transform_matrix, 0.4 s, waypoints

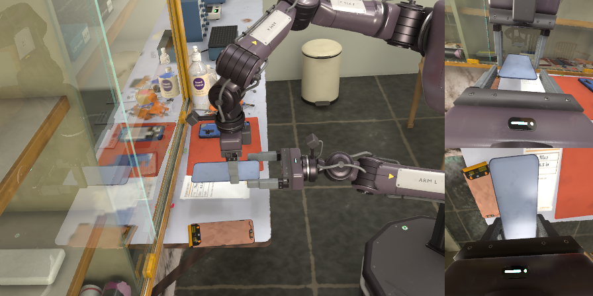R 598 -334 870, -1 0 -100, -70 -72 0, 77. L 567 -306 859, 72 -70 0, -70 -72 0, 92. Camera 1150 344 1555, -50 -65 -58, -75 66 -9
right matrix: 0.719 -0.695 -0.008 0.598 -0.695 -0.719 0.004 -0.334 -0.009 0.002 -1.000 0.870; gripper: 0.077
left matrix: 0.000 -0.698 0.716 0.567 0.004 -0.716 -0.698 -0.306 1.000 0.003 0.002 0.859; gripper: 0.092

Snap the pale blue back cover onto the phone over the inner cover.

right matrix: 0.719 -0.695 -0.007 0.598 -0.695 -0.719 0.004 -0.333 -0.008 0.002 -1.000 0.870; gripper: 0.072
left matrix: 0.000 -0.698 0.716 0.567 0.003 -0.716 -0.698 -0.306 1.000 0.002 0.002 0.858; gripper: 0.073
